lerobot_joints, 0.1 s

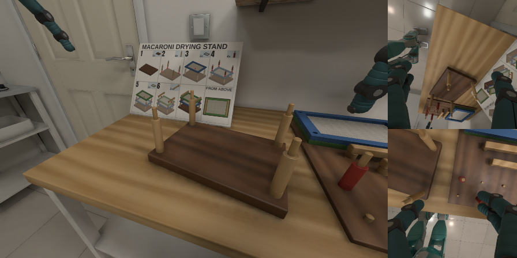R joints 72 74 -47 129 -91 94 -20, 383 -226 187, 16 2 -99, 0 -100 -2, 89, tips 0 -57 146, 12 49 147, -12 51 147. L joints 98 87 -80 97 -63 83 36, 455 324 253, 2 -24 -97, 100 10 0, 126, tips 0 75 145, 12 -74 147, -12 -74 147. Torso joints 480. Base. Head 7 29. Camera 198 11 241, 87 10 -48, 12 -99 0
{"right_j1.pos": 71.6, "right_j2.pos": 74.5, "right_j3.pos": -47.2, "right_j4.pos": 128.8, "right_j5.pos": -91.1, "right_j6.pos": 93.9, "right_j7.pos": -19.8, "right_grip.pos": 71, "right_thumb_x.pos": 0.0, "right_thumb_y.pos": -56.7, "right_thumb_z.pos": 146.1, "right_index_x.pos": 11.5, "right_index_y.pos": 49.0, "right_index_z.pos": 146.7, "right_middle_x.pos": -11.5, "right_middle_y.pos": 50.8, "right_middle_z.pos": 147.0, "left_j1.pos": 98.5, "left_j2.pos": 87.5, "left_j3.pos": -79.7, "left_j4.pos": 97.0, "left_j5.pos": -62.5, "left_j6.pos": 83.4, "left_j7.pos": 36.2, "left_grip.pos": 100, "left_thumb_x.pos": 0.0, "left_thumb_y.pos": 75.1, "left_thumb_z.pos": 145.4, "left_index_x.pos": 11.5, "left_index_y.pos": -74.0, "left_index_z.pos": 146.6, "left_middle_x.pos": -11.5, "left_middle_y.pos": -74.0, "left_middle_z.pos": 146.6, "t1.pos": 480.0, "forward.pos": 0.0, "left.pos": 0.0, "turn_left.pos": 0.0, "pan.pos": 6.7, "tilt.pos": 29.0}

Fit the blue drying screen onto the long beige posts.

{"right_j1.pos": 66.8, "right_j2.pos": 81.4, "right_j3.pos": -45.2, "right_j4.pos": 126.3, "right_j5.pos": -89.0, "right_j6.pos": 91.0, "right_j7.pos": -25.6, "right_grip.pos": 58, "right_thumb_x.pos": 0.0, "right_thumb_y.pos": -49.0, "right_thumb_z.pos": 145.6, "right_index_x.pos": 11.5, "right_index_y.pos": 36.9, "right_index_z.pos": 137.0, "right_middle_x.pos": -11.5, "right_middle_y.pos": 39.7, "right_middle_z.pos": 140.9, "left_j1.pos": 98.5, "left_j2.pos": 87.4, "left_j3.pos": -79.8, "left_j4.pos": 97.0, "left_j5.pos": -62.6, "left_j6.pos": 83.4, "left_j7.pos": 36.2, "left_grip.pos": 100, "left_thumb_x.pos": 0.0, "left_thumb_y.pos": 75.1, "left_thumb_z.pos": 145.4, "left_index_x.pos": 11.5, "left_index_y.pos": -74.0, "left_index_z.pos": 146.6, "left_middle_x.pos": -11.5, "left_middle_y.pos": -74.0, "left_middle_z.pos": 146.6, "t1.pos": 480.0, "forward.pos": 0.0, "left.pos": 0.2, "turn_left.pos": 0.0, "pan.pos": 6.6, "tilt.pos": 28.9}
